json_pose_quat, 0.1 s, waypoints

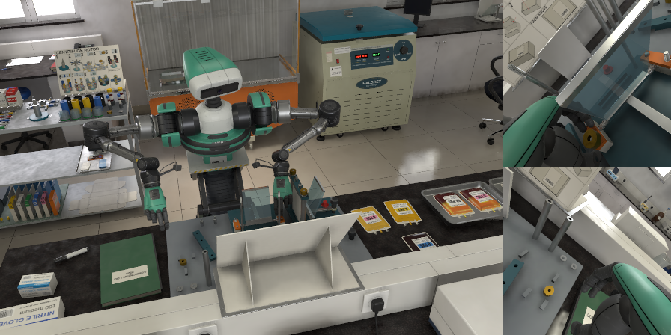R 505 -268 186, 0 1 -100, 100 6 0, 44, tips 15 17 124, 23 76 126, 6 76 125, -10 40 66, -22 39 60. L 415 194 88, 3 4 -100, -97 25 -2, 34, tips 15 -22 125, 24 -71 125, 7 -71 126, -10 -40 66, -21 -39 59. Base. Camera 1816 -171 1187, -84 15 -52, 21 98 -4
{"right": {"position": [0.505, -0.268, 0.186], "rotation": [0.005, -0.684, -0.730, -0.003], "gripper": 0.044, "thumb": [0.015, 0.017, 0.124], "index": [0.023, 0.076, 0.126], "middle": [0.006, 0.076, 0.125], "ring": [-0.010, 0.040, 0.066], "little": [-0.022, 0.039, 0.060]}, "left": {"position": [0.415, 0.194, 0.088], "rotation": [0.024, -0.611, 0.791, 0.009], "gripper": 0.034, "thumb": [0.015, -0.022, 0.125], "index": [0.024, -0.071, 0.125], "middle": [0.007, -0.071, 0.126], "ring": [-0.010, -0.040, 0.066], "little": [-0.021, -0.039, 0.059]}, "base": [0.000, 0.000, 0.000]}

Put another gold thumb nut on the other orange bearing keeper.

{"right": {"position": [0.531, -0.245, 0.139], "rotation": [0.004, -0.818, -0.575, -0.002], "gripper": 0.035, "thumb": [0.015, 0.021, 0.124], "index": [0.023, 0.073, 0.125], "middle": [0.006, 0.073, 0.125], "ring": [-0.010, 0.040, 0.065], "little": [-0.021, 0.039, 0.059]}, "left": {"thumb": [0.015, -0.023, 0.125], "middle": [0.007, -0.071, 0.125], "little": [-0.021, -0.040, 0.058]}}
